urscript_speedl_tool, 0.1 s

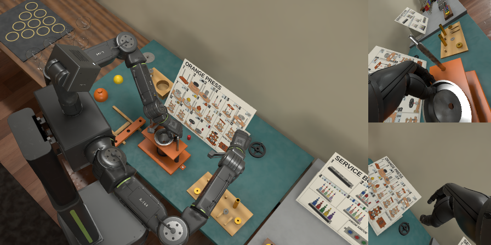R 259 1245 683, 16 91 39, 35 -42 84, 19, tips 12 18 104, 13 61 105, 5 36 62, -8 33 56, -18 33 50. L 22 1482 818, -3 100 -1, -97 -3 22, 2, tips 13 -30 104, 21 -46 105, 5 -44 105, -9 -36 47, -18 -35 43. Base. Camera 1622, 4 85 52, 100 -5 0

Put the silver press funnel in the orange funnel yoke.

speedl(in_tool([0.000, 0.000, 0.000, 0.00, 0.00, 0.00]), a=5) # right
rq_move(196) # right
set_thumb([0.000, 0.000, 0.000]) # right
set_index([0.000, 0.000, 0.000]) # right
set_middle([0.000, 0.000, 0.000]) # right
set_ring([0.000, 0.000, 0.000]) # right
set_little([0.000, 0.000, 0.000]) # right
speedl(in_tool([0.000, 0.000, 0.000, 0.00, 0.00, 0.00]), a=5) # left
rq_move(210) # left
set_thumb([0.000, 0.047, 0.000]) # left
set_index([0.000, -0.042, -0.001]) # left
set_middle([0.000, -0.061, 0.000]) # left
set_ring([0.001, 0.003, 0.023]) # left
set_little([0.002, 0.010, 0.015]) # left
set_base([0.000, 0.000, 0.00])
